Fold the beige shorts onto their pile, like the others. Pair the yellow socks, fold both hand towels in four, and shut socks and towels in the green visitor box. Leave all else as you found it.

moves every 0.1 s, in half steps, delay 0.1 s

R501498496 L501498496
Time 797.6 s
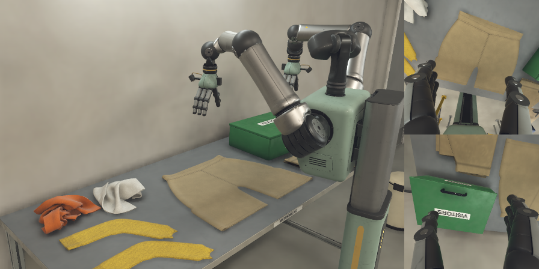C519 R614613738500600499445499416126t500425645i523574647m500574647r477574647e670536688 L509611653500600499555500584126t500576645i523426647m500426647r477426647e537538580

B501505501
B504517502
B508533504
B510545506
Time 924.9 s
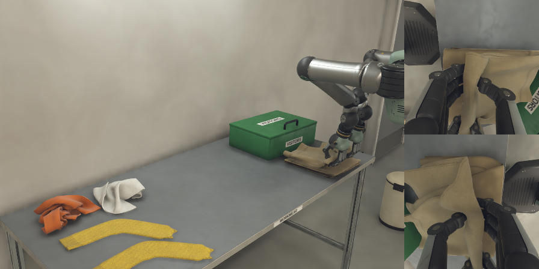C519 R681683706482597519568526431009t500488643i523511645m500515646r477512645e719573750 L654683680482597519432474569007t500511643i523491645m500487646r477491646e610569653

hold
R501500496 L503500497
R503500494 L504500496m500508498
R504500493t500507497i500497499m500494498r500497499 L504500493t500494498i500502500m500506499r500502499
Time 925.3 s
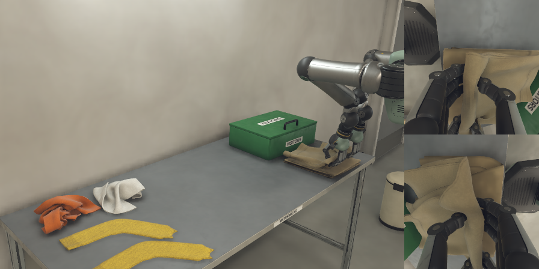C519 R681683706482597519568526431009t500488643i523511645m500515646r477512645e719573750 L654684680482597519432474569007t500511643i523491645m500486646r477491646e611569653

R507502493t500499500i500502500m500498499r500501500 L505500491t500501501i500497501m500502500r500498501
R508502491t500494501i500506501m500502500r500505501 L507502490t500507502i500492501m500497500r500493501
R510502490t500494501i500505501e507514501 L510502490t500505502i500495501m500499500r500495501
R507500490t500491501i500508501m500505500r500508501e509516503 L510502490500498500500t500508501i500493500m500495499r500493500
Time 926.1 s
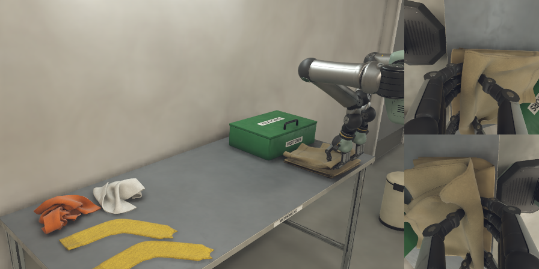C519 R684684703482597519568526431028t500476645i523521646m500521646r477521647e719577750 L657684677482597518432474568023t500522645i523482646m500482647r477482647e612571654

R508500491t500500499i500502500m500501500r500502500 L508502491t500503500i500498500m500498500r500498500
R508500491t500497500i500504500m500505500r500504500 L508500491t500503500i500495500m500495500r500495500
R507500490t500499500i500501500m500502500r500501500 L507500490t500500499i500497500m500497500r500497500
R508502488t500496500i500504500m500505500r500504500 L507500490t500503499i500494500m500494500r500494500
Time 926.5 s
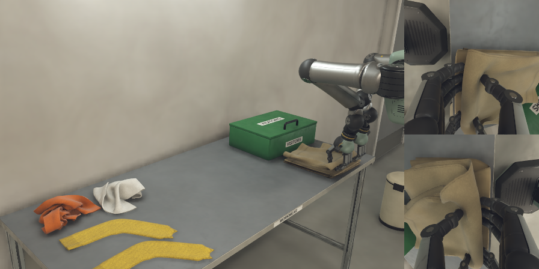C519 R685684702482597519568526431033t500474645i523524647m500524647r477524647e718578750 L659685675482597518432474568031t500526645i523478646m500478647r477478647e613572655

R507500490t500499500i500501500m500501500r500501500 L507500490t500500499i500498500m500498500r500498500
R507500490t500496500i500505500m500504500r500505500 L508500491t500504500i500495500m500495500r500496500
R507500490t500499500i500501500m500501500r500501500 L507502490i500498500m500498500r500498500
R505500491t500496500i500504500m500504500r500504500 L507502490t500506500i500495500m500495500r500495500
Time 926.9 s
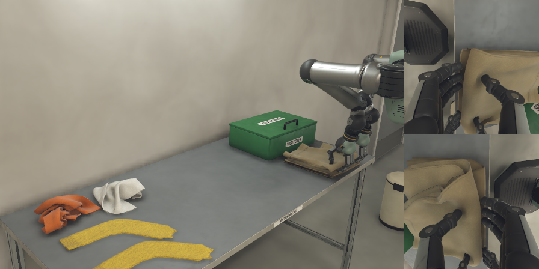C519 R687685700482597519568526431039t500471645i523528647m500527647r477527647e717579749 L660685674482597519432474568038t500529645i523474647m500473647r477474647e615573656

R505500491t500499500i500501500m500501500r500501500 L505500491t500504500i500498500m500498500r500498500
R505500491t500496500i500504500m500504500r500504500 L505500494t500506500i500495500m500495500r500495500
R505500494t500499500i500501500m500501500r500501500 L505500494t500504500i500498500m500498500r500498500
Rt500495500i500504500m500504500r500504500 Lt500506500i500495500m500495500r500495500
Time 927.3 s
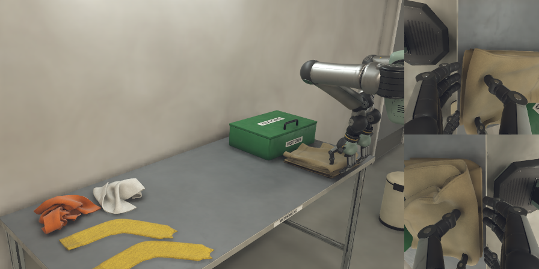C519 R688685699482597519568526431044t500468645i523530647m500530647r477530647e717580749 L661686673482597519432474568047t500535645i523470647m500469647r477470647e615573656

R501498496t500492500i500507500m500506500r500507500 L503498494t500509500i500493500m500493500r500493500
R501498496t500487499i500510500m500510500r500510500 Lt500509500i500490500m500491500r500490500
Rt500491500 Lt500505500
Rt500495500
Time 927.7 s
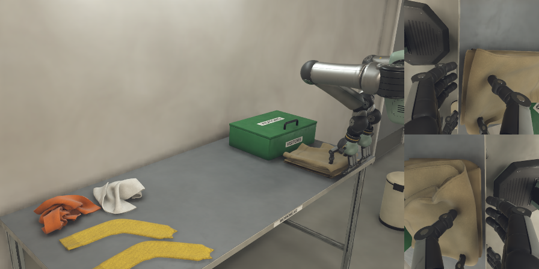C519 R688685699482597519568526431061t500459645i523538647m500538647r477538647e717580749 L661686673482597518432474568063t500542645i523461647m500462647r477461647e616573657

Li500498500m500498500r500498500
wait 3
R500492497t500501500m500499500 L500492497t500499500i500501500r500501500
R500484497t500502500i500499500r500499500 L500484497t500498500m500501500
R498472496t500503500i500498500m500498500r500498500 L499472499t500497500i500502500m500502500r500502500
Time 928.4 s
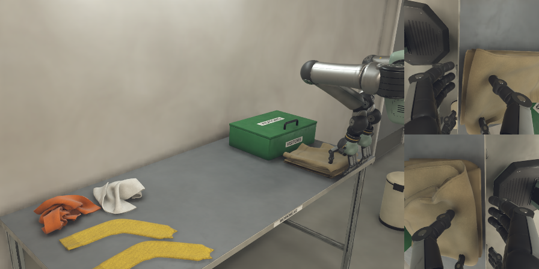C519 R688684699482597519568526431064t500458645i523540647m500540647r477540647e717579749 L661685673482597518432474568065t500542645i523460647m500460647r477460647e615572656

R498464496t500501500i500499500 L499464499t500499500r500501500
R498460496t500503500i500499500 L500460497t500498500r500501500
R499458499499500499500t500506500i500497500m500497500r500497500 L500458497t500493500i500503500m500503500r500504500
R496456502497500497500t500501500i500499500m500499500r500499500e506454505 L496456499500500503500t500499500i500501500m500501500r500501500e499460499
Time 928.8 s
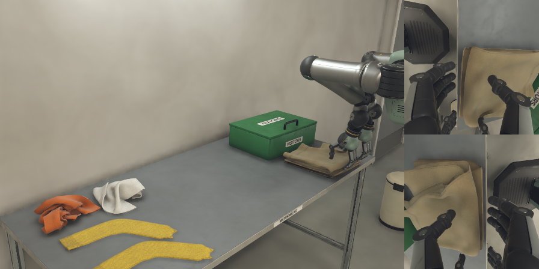C519 R688677699482597519568526431061t500460645i523539647m500538647r477538647e716573749 L661677673482597519432474568061t500541645i523461647m500462647r477461647e614566656

R493454507496500496500t500505500i500497500m500497500r500497500 L494454503503500503500t500495500i500503500m500503500r500503500e501456499
R489450512494500495500t500500499m500499500r500499500 L490450505504500504500t500499500i500501500m500501500e497448494
R484444517493500493500t500501500m500498500r500498500 L483444506504500504500t500497500m500502500e508428494
R478440523493500493500i500498500 L478440509506500505500t500493499i500504499m500504499r500504499e505424489
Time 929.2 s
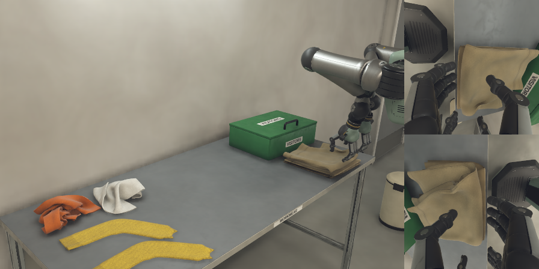C519 R686667702485598515569521430055t500464645i523536647m500536647r477536647e721561751 L659667674480596521432471568055t500537645i523463647m500464647r477464647e615553656

R475438526491500492500t500501500m500498500r500498500 L475440509504502507500t500499500i500502500m500502500r500502500e494438480
R473436529491500492500t500502500m500499500 L472440512506500505500t500498500e486446474
R471438531491500492500t500506499i500497499m500497499r500497499 L471440514506500505500t500501500i500501500m500501500r500501500e486448471
R475444529491500492500t500502500i500498500m500498500r500498500 L473444511506500505500i500502500r500502500e501436473
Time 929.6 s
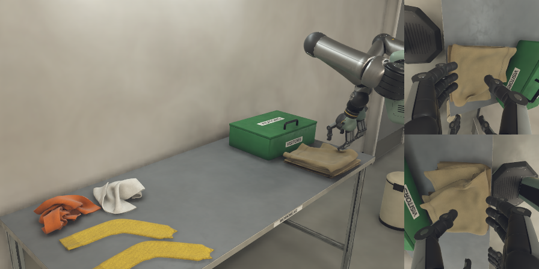C519 R681654708491599509570513429053t500464645i523535647m500535647r477535647e730551752 L653654677476594525434465567050t500534645i523465646m500466647r477466647e614541651

R477448528493500490500t500504500i500497500m500497500r500497500 L473448511506500505500t500499500m500502500e506432473
R480454525491500492500t500500501i500499500m500499500r500499500e510464493 L478454509504500507500i500501500m500501500r500501500
R481460520493500493500t500502500r500499500e502460489 L480462509503500506500t500494500i500502500m500503500r500502500
R485470516494500495500t500506499i500497500m500497500r500497500e501468490 L486472506504500504500t500498500i500503500r500502500
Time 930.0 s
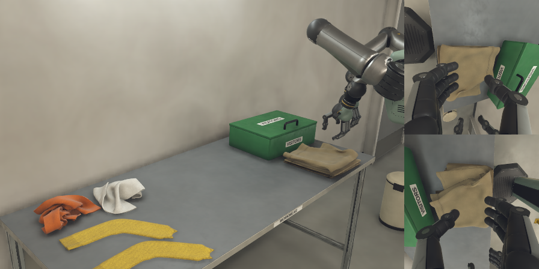C519 R676643714497600502570504429048t500467645i523532646m500533646r477532647e733542751 L648643680472592528436460566048t500533645i523467646m500467647r477467647e615529646

R489482509496500496500t500501500i500500501m500500501r500499500 L490482502t500496500r500503500
R494492503t500504500i500498500m500498500r500497500 L496490499503500503500t500501500r500501500
Rt500498500r500499500 L499496499501500501500r500501500
R503498497t500498500
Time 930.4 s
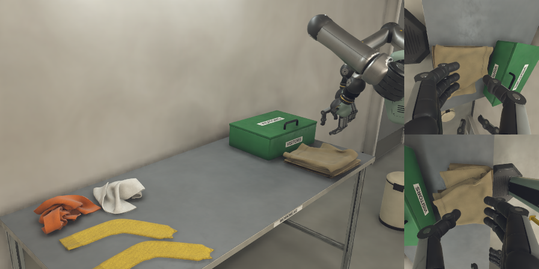C519 R674640716500600500570500429044t500470645i523531647m500531647r477530647e733540750 L646640681470591530437458565044t500531645i523469646m500469647r477469647e615528645

Rr500501500
hold
R500490497e496494499 L500490497e497494500
R500474497e496478499 L500476497e497478500
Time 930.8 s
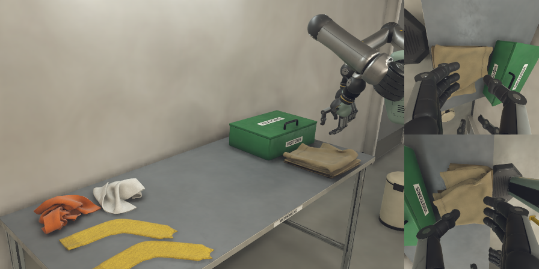C519 R675640716500600500570500429045t500468645i523531646m500531646r477531647e733540750 L646640681470591530437458565045t500532645i523469646m500469647r477469647e615527645

R500458497e497462500 L501460496e497462497
R501448496e499456499 L501448496e497454494
R501444496e499454499 L501444496e494452492
R500450497e497456500 L500452497e496456496
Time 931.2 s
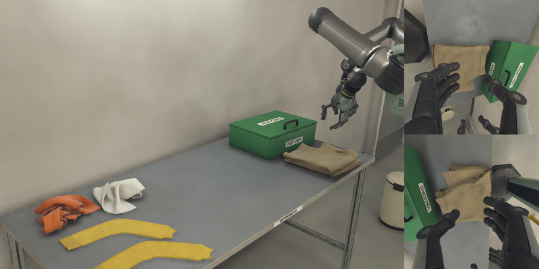C519 R675630716500600500570500429045t500468645i523531646m500531646r477531647e734530750 L646631681470591530436458565045t500532645i523469646m500469647r477469647e615517644

R500454497e496456499 L500456497e496458499
R500458497e496458499 L500456497e496460499
R500462497e494462500 L500460497e497462500
R500474497e493472502 L500474497e499474507
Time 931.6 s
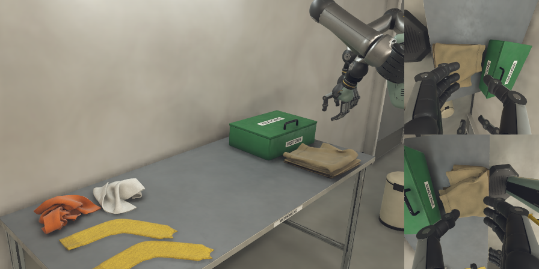C519 R675621716500600500570500429045t500468645i523531646m500531646r477531647e734521750 L646621681470591530436458565045t500532645i523469646m500469647r477469647e615508644

hold
hold
hold
hold
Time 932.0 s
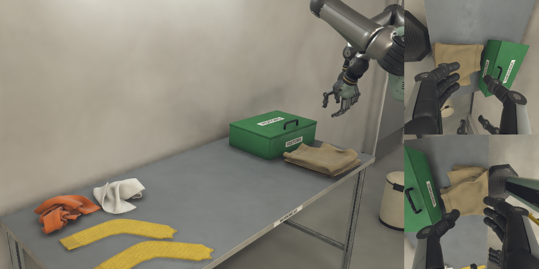C519 R675619716500600500570500429045t500468645i523531646m500531646r477531647e733519751 L646619681470591530436458565045t500532645i523469646m500469647r477469647e615507645

hold
B502501499
B508503494
B518506485
